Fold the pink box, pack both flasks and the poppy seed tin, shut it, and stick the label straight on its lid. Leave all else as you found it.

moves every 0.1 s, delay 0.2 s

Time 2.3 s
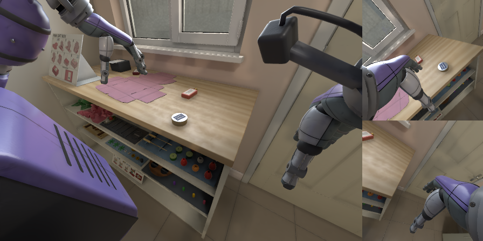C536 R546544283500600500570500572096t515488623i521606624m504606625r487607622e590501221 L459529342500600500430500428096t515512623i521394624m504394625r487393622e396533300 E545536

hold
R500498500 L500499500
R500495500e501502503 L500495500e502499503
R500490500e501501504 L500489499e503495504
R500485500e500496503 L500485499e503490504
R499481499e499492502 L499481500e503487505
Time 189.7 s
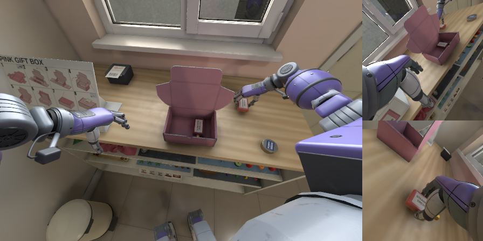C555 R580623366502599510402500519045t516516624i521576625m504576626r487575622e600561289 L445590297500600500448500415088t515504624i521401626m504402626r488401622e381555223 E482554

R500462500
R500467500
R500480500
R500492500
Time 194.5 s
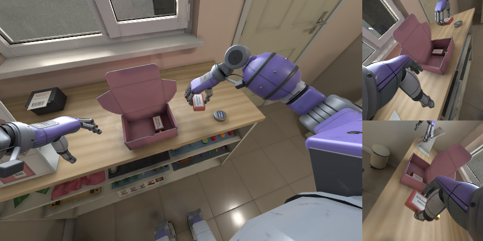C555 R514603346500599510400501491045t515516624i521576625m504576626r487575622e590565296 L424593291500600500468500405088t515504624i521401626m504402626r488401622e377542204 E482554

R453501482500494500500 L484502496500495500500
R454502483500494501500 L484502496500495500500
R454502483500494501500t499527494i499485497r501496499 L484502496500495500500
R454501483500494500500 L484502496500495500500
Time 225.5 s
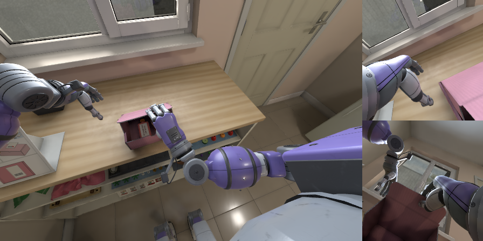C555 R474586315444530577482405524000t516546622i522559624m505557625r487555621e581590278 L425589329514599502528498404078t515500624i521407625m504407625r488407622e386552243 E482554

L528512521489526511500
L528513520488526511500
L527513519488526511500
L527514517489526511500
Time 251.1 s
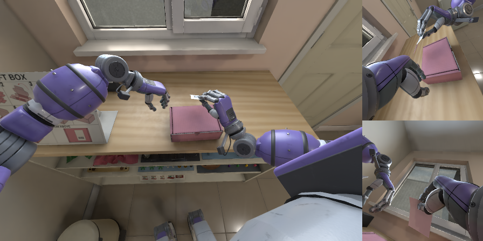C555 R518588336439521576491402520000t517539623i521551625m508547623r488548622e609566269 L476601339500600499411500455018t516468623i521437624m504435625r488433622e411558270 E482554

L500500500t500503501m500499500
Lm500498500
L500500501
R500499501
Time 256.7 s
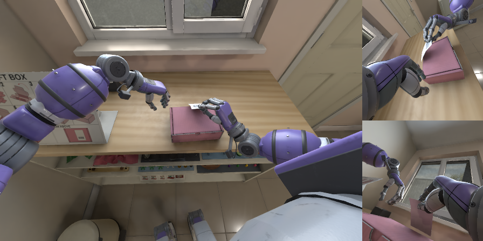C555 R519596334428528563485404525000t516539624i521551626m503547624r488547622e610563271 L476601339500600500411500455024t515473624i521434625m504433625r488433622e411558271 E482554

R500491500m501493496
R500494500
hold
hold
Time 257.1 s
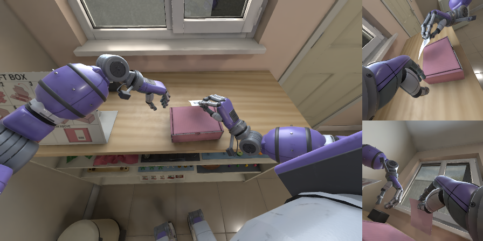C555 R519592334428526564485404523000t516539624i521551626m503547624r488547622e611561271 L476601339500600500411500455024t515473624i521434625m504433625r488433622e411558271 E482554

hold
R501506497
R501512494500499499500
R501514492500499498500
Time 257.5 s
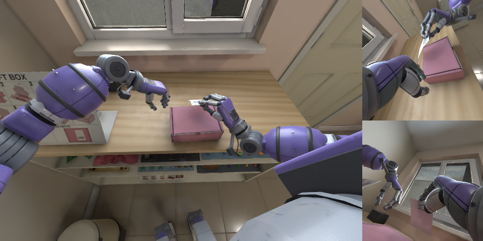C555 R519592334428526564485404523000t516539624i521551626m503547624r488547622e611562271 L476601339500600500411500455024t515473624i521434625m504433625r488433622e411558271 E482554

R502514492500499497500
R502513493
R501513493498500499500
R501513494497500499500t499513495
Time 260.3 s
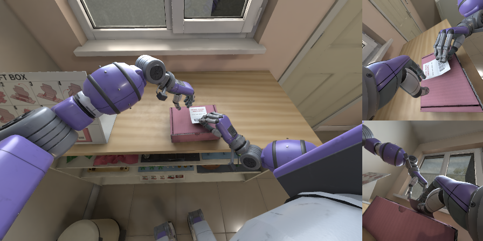C555 R520609326428537559481408534000t515539624i521551625m504547624r488547622e610566268 L506604342499600503409500459024t515473624i521434625m504433625r488433622e434559282 E482554

Ri499492497m503492495 L520512501e515497505
L508513501501500500500e506498502
L502512501e502500500
Rm499493496 L500512500
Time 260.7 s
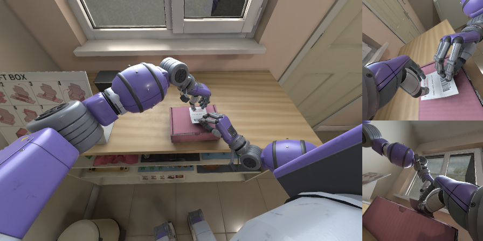C555 R520609325428537559481408534000t515539624i521551625m505547624r488547622e610566268 L519608343498600504408500460024t515473624i521434625m504433625r488433622e442558284 E482554

L500511500e500500500
L499509499
hold
hold
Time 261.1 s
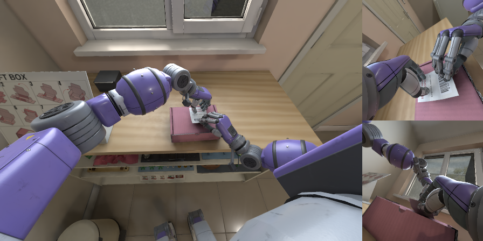C555 R521609326428537559481408534000t515539624i521551625m504547624r488547622e610566268 L519612344498600505408500460025t515474624i521435625m504433625r488433622e442558285 E482554

Rt500511496i500494498m501494497 Lt500498500i501498501
Rt500504499i500498499m501498499
Rt500499500i500501500m500501500 L499507500
Rt500499500r500502500 Li500497501
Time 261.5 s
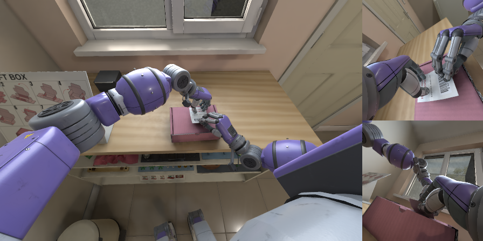C555 R520609326428537559481408534000t515538624i521551626m503547624r488547622e610566268 L519612344499600505408501460025t515474624i521435625m504433625r488433622e442558285 E482554

Rt500498500i500502500m500502500r500503500
Rt500498500i500503500m500503500r500504500 Lt500497500
Rt500494500i500507500m500508500r500507500 Li500496501
Rt500489499i500510500m500513500r500513500
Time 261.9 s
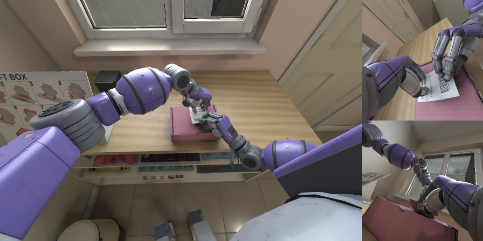C555 R520609325428537559481408534000t515536625i521552625m504549624r488550622e610566268 L519612344499600505408501460025t515474625i521435625m504433625r488433622e443558285 E482554

Rt500489499i500509500m500512501
Rt500492499r500508500 Li501496501
hold
R501500500 Lt500497499i500496501
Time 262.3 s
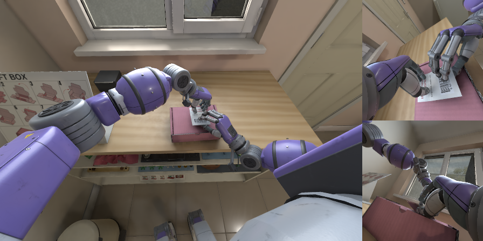C555 R520609326428537559481408534021t515526624i521563625m504562625r488562622e610566268 L519612344498600505408500460024t515473625i521434625m504433625r488433622e443557285 E482554

R501499500t500497500 Li500495501
R501499501
R501499501t500499501
R501498501 Lt499499500
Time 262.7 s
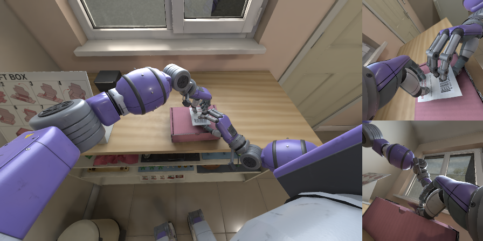C555 R520609326428537559481408534023t515525623i521564625m503563625r488564622e610566268 L519612344499600505408501460023t515472624i521435625m504433625r488433622e443558285 E482554

R501498501t500501501
R501498502 Lt499500500i500494501
Rt500502500
R500498502t500502500 Lt499501500
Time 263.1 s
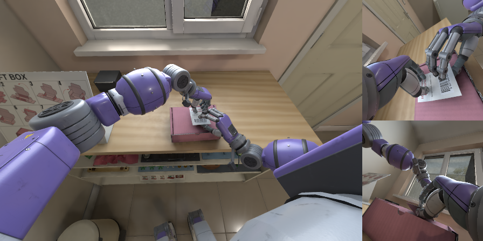C555 R521608326428537559481408534024t515525624i521564625m503563625r488564622e611565268 L519612344499600505408501460022t515471624i521435625m504433625r488433622e442558285 E482554

R500498501t500502500
R501498496
R501499490t500501500 Lt499502501i501493502
R501499486
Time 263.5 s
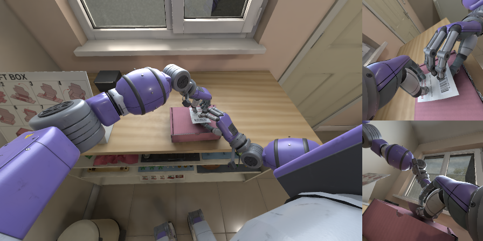C555 R521607326428537559481408534022t515527625i521564625m503563625r488564622e611564268 L519612344499600505408501460023t515471624i521434625m504433625r488433622e442558285 E482554

R502498483t504503499
R502498483t506504499
R501498483t508504499 Lt498501500i499494501
R501498484 Li499495501
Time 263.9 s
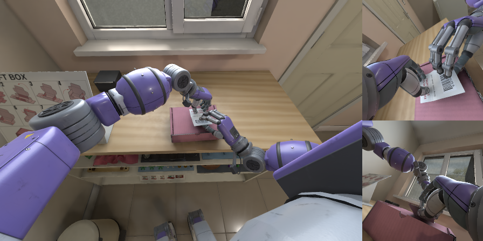C555 R521606321428537559481408534023t510526624i521564625m503563625r488564622e612563267 L520611343499600505408501460025t515473625i522433626m504433625r488433622e442558285 E482554

R502498485499500500500t505503500 Li499496501
R501499492t499501500 Lt500501500
Rt498501501
Li499497501
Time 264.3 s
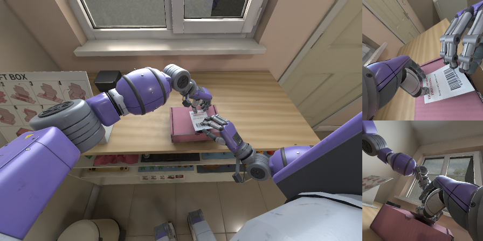C555 R522605315428537559480408534020t517529624i521564625m503563625r488564622e614561266 L520611344499600505408501460025t514473625i521432626m504433625r488433622e442558285 E482554

hold
Li499498500
Lt501500500
R500501502 Li500498500
R499502502
Lt501500500i500499501
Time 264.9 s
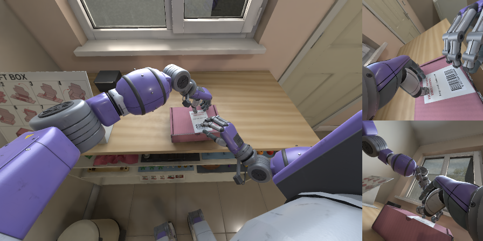C555 R522605314428537559481408534019t516530625i521564625m503563625r488564622e614561266 L520612344499600505408501461026t514473624i521432625m504433625r488433622e442558285 E482554

Li500500501
Lt501500500
Lt501500500
R505499501t499495500i500505500m501505500r500505500 L497503500t501507500i500493500m500494500r500494500
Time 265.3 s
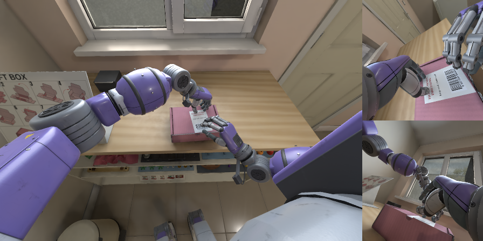C555 R521606315428537559481408534019t516530625i521564625m503563625r488564622e613561266 L520611344499600505408501460025t515473624i521432626m504433625r488433622e442558285 E482554

R512498503t499489500i500510500m501511500r500510500 L497495499t501513500i500486500m500489500r500489500
R517498504500500499500t500485500i500515500m500515500r500514500 L499490501499496503500t500516500i500479499m500484500r500488500
R519499503499500498500t500487500i500513500m500513500r500512500 L502491505499491504500t499517500i500482499m500483500r500486500
R519501502497501495500r500508500 L503495507499487505500t499513500m500486500r500485500
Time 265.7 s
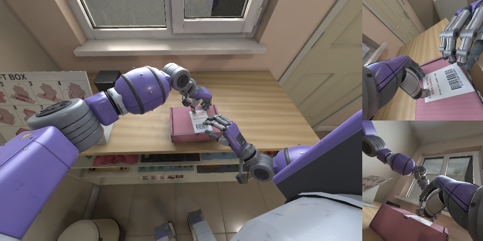C555 R526605315428538559480408534039t515520625i521573625m504574625r488573622e615558266 L519609343497600504409499458049t516484625i521419626m504423625r488423622e442556285 E482554

R516504502495503492500 L503498507498486506500i500497500m500492500
R513506502495503490500 L503498508498487506500
R511507502495503490500 L503498508498487506500
R509507502495503490500 L503499507498486505500
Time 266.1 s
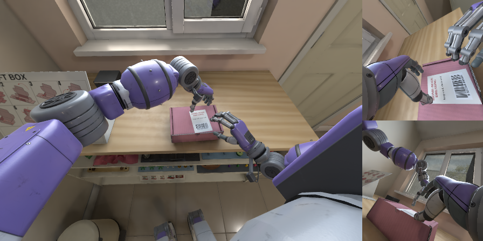C555 R533606316435548558472413540054t515513625i521581625m504581625r488581622e617549267 L520608346489599500419491442073t515497625i521409625m504409625r488409622e447552287 E482554

R508507502494503490500 L502499507498486505500
R508507502494503489500 L501498507498487506500
R508508502494503489500 L502498506499487506500
R507509501496502492500 L502501505499488505500
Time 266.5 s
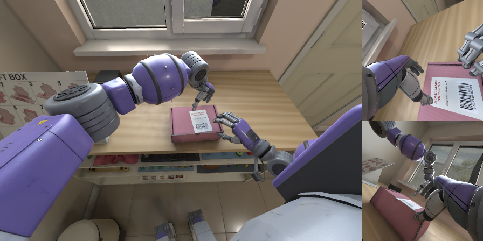C555 R537610317446562557461422548054t515513625i521581625m504581625r488581622e618542269 L520607349481598494434483427073t515497624i521409625m504409625r488408622e455549288 E482554

R505510500497502494500 L501505503499490504500
R503511500 L501509500499493503500
R500512500 L501512496
R500512500 L501513496
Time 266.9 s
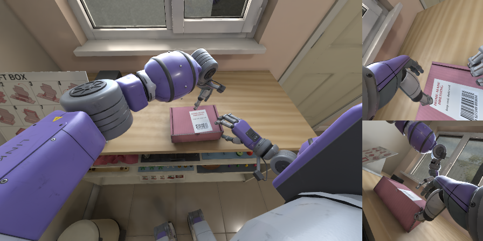C555 R540614318453569555456428553054t515513625i521581625m504581625r488581622e619541269 L521609350477597489447478418073t515497624i521409625m504409625r488408622e462548288 E482554

R500510500 L500513498
R500509500 L500513500
R500510500 L500512500
R500508500 L500509501
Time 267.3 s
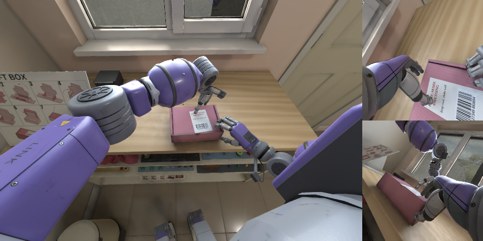C555 R540619318453569555455428553054t515513625i521581625m504581625r488581622e618545268 L521614349476597489447478418073t515497624i521409625m504409625r488408622e463551287 E482554

L499506502
L499505504t501498500
Ri500499500m500498500 L498505505
Rr500497500 L498504506t500496500
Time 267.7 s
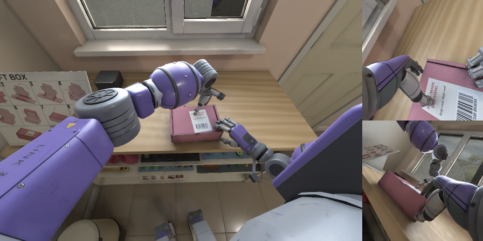C555 R540620318453569556456427553055t515513625i521582625m504583625r488584622e618547268 L521615350476596488447477418076t515500624i521409625m504409625r488408622e464552287 E482554

L498503506t500494501
Ri499498500m500497500r500496500 L499503507t499492501
L499503507t497491501
L499503506t496488501
